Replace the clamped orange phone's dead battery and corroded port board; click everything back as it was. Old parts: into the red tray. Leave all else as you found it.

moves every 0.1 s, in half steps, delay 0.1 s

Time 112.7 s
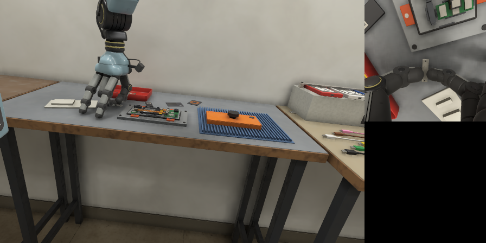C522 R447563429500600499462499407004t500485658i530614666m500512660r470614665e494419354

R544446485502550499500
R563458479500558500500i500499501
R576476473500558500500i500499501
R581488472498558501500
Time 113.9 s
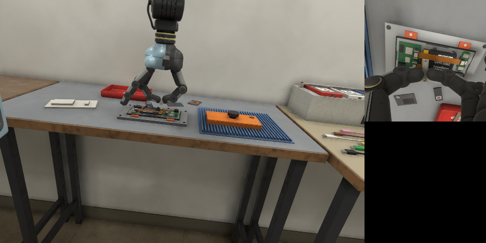C522 R489553416500600499400500496004t500485658i530611668m500512660r470611667e494404333

R517508493499514498500
R506508498
hold
R500504500
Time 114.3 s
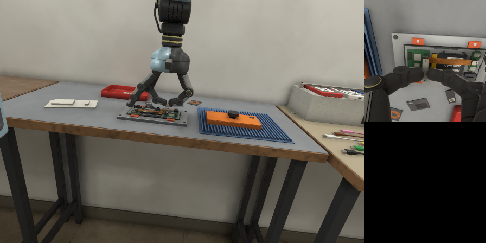C522 R492554415500600499400500506004t500485658i530611668m500512660r470611668e495404333

R498500501500500500500
hold
R500500500
hold
R500506500i500501499m500497498r500501499
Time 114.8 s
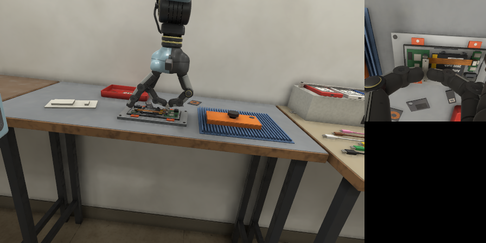C522 R492555415500600499400500506004t500485658i530611668m500512660r470611668e495404333

R500512500t500501500i500503498m500498499r500503498
R500516500i500504497r500504497
R501516498i500504497r500504497
R501510498i500504497r500504497
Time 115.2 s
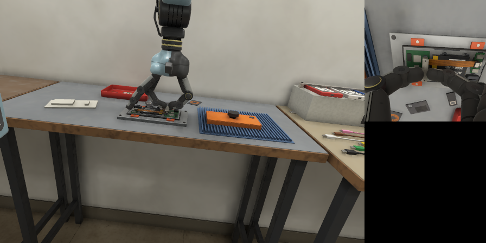C522 R492557415500600499400500506004t500485658i530613666m500512660r470613665e495405334

R500506500i500504498r500504498
Ri500503498r500503498
Ri500502499r500502499
Ri500502498r500502498
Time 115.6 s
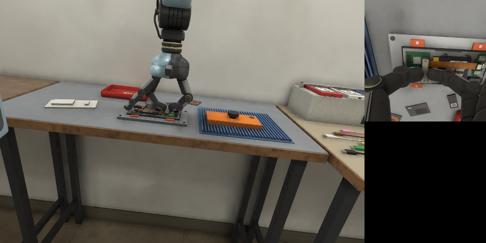C522 R492558415500600499400500506004t500485658i530619662m500512660r470619662e496406335

Ri500505496r500505496
hold
Ri500502499m500499500r500502499
Rt500500499i500498502m500499500r500498502
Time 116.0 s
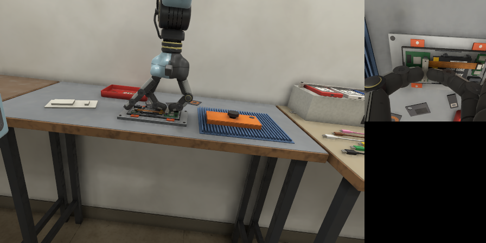C522 R492558415500600499400500506004t500485658i530620661m500512660r470620661e496406335

Rt500499500m500501500
hold
Rt500498500m500502500
Rt500495500i500503498m500505500r500503498
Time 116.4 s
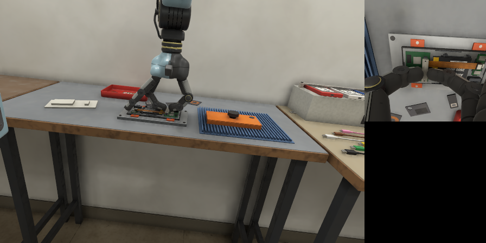C522 R492558415500600499400500506005t500485658i530618663m500513660r470618663e496406335

Ri500505496m500505500r500505496
Ri500505495r500505495
Ri500504496r500504496
Ri500503497r500503497
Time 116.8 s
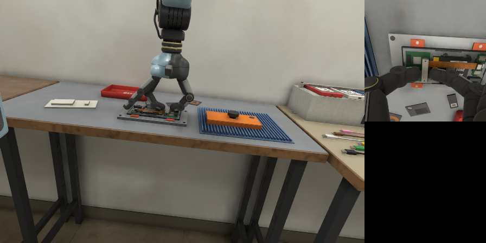C522 R492558415500600499400500506013t500481658i530621660m500517660r470621660e496406335

R500496500
R500490500
R494488500
R483490499
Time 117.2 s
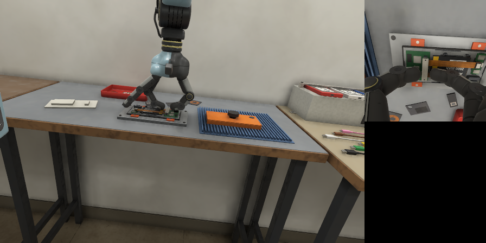C522 R492557415500600499400500505015t500480658i530624657m500518660r470624657e495405334

R477498501
R477504501
R485512500
R492516500
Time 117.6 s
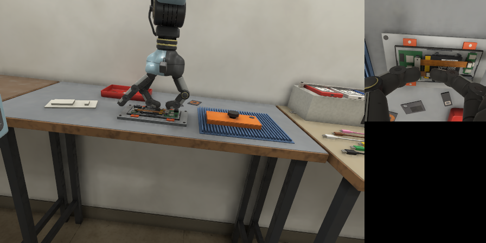C522 R489557415500600499400500505015t500480658i530624657m500518660r470624657e494404335

R498518501
R498518501
R498518501
hold
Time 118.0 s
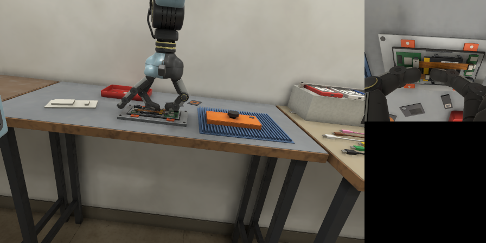C522 R488559414501600499400501506014t500481655i530624657m500518660r470624657e493405337

Rt500499504
hold
Rt500498505
Rt500495505m500503500
R496504501t500490506m500506500
R496492501t500485506m500509500
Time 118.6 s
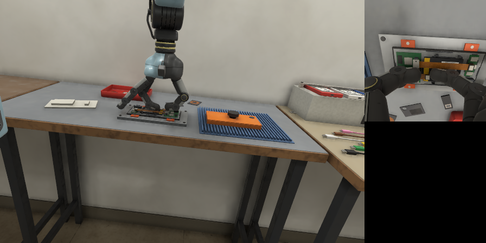C522 R488559414501600499400502506014t500481655i530624657m500518660r470624657e493405337

R499478502t500480506m500511500
R506468507501502502500t500479504m500509500
R523470535501508502500t500491500
R544480564501514502500t500501497
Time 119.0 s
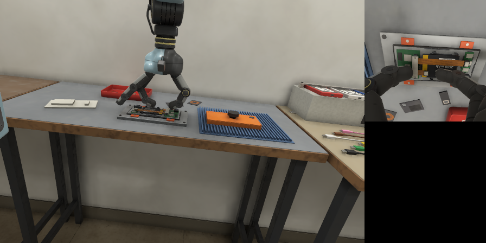C522 R488555415501600499400501506043t500463662i530624657m500530660r470624657e492403335

R558494589500518500500t500506497
R564500596500520500500t500505498
R563500600500520500500
R566502602500520500500
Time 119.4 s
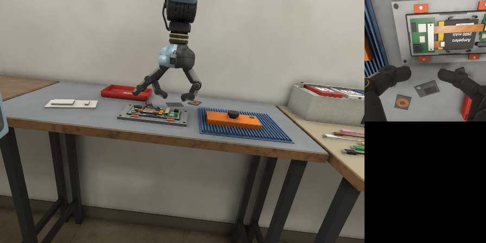C522 R498552431500600499402500517044t500464659i530624657m500532660r470624657e496410341

R565502600501520498500
R562506596501520498500
R555512588501518498500
R549522573501516498500
